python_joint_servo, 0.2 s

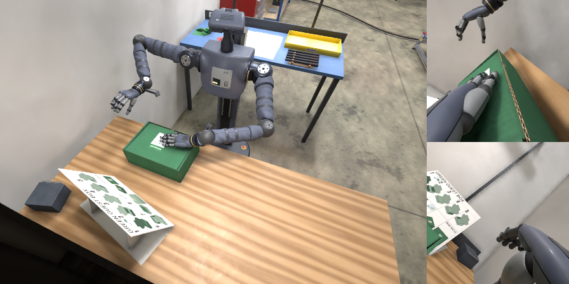R joints 15 98 -32 131 -21 -46 102, 537 -399 206, 77 -19 -61, 63 10 77, 85, tips 15 -3 125, 21 97 126, 4 97 126, -12 97 121, -28 96 107. L joints 68 21 -72 81 100 -51 -45, 549 -75 61, 6 -30 -95, -1 95 -30, 33, tips 56 -104 74, 27 -146 93, 4 -158 97, -18 -148 94, -39 -122 86. Torso joints 604. Base. Camera 1160 327 962, -61 -21 -76, -35 94 2
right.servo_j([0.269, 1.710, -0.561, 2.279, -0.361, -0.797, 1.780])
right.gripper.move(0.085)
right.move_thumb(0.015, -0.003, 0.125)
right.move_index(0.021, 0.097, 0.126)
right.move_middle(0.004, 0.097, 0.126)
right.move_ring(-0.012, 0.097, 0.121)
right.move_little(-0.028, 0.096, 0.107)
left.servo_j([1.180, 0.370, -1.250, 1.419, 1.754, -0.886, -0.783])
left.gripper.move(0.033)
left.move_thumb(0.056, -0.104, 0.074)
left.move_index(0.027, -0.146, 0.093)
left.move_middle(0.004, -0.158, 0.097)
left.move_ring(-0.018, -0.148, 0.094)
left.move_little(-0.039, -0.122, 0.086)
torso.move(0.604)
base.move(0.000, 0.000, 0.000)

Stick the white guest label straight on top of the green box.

right.servo_j([0.268, 1.705, -0.556, 2.275, -0.355, -0.793, 1.773])
right.move_thumb(0.015, -0.004, 0.124)
right.move_little(-0.028, 0.098, 0.106)
left.servo_j([1.196, 0.351, -1.266, 1.390, 1.752, -0.924, -0.770])
left.gripper.move(0.018)
left.move_index(0.027, -0.141, 0.099)
left.move_middle(0.004, -0.151, 0.105)
left.move_ring(-0.018, -0.144, 0.095)
left.move_little(-0.040, -0.123, 0.084)
